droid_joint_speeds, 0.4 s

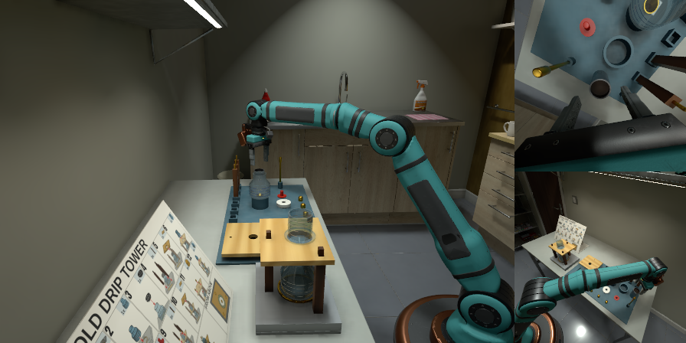R joints 26 30 60 1 90 7, 861 -389 144, 0 1 -100, 55 84 1, 73. Camera 586 912 562, 20 -92 -33, -98 -21 -2

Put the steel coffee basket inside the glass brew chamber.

[0.00, 0.00, 0.01, 0.00, -0.01, 0.00, 0.34]
